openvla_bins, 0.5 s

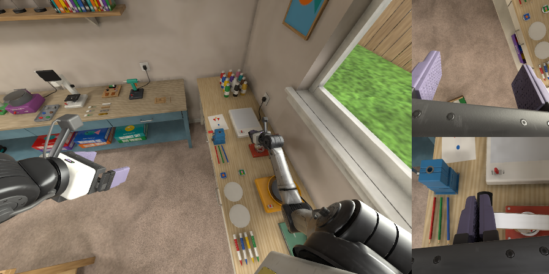R 290 -22 843, -24 -27 93, 95 -25 18, 4. L -251 75 342, 15 5 99, 93 34 -16, 94. Base. Camera 913, 0 -57 -82

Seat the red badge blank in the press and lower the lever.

119 154 164 126 129 127 20 128 128 128 128 128 128 255 128 128 128
